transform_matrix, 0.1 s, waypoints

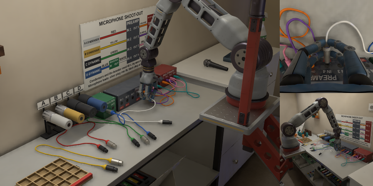R 745 -60 47, 0 0 -100, 1 100 0, 2, tips 19 -8 146, 18 10 146, -18 16 146, -18 -14 146. Base. Camera -308 1359 866, 56 -72 -41, -79 -62 0
matrix: -1.000 0.009 -0.004 0.745 0.009 1.000 -0.003 -0.060 0.004 -0.003 -1.000 0.047; gripper: 0.002; thumb: 0.019 -0.008 0.146; index: 0.018 0.010 0.146; middle: -0.018 0.016 0.146; ring: -0.018 -0.014 0.146
base: 0.000 0.000 0.000

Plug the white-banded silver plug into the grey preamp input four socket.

matrix: -1.000 0.009 -0.003 0.756 0.009 1.000 -0.003 -0.060 0.003 -0.003 -1.000 0.048; gripper: 0.000; thumb: 0.019 0.014 0.134; index: 0.018 -0.023 0.127; middle: -0.018 -0.016 0.129; ring: -0.018 0.018 0.128
